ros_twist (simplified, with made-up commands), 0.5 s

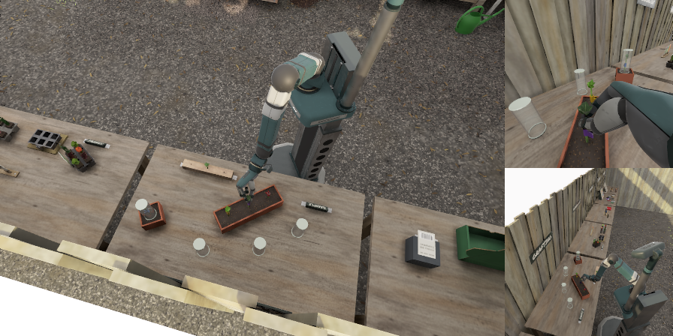R 473 423 148, 1 69 -72, 100 -1 0, 0, tips 15 39 124, 16 52 126, 6 45 65. Base. Camera 614 871 1376, -15 -43 -89, -96 28 2

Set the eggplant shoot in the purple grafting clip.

twist: {linear: {x: -0.002, y: 0.000, z: -0.014}, angular: {x: 0.00, y: 0.00, z: 0.00}}
gripper: {position: 0.000}
thumb: {thumb_x: 0.002, thumb_y: -0.005, thumb_z: 0.002}
index: {index_x: 0.000, index_y: 0.004, index_z: 0.002}
middle: {middle_x: 0.000, middle_y: -0.002, middle_z: 0.006}
cmd_vel: {linear: {x: 0.000, y: 0.000}, angular: {z: 0.000}}
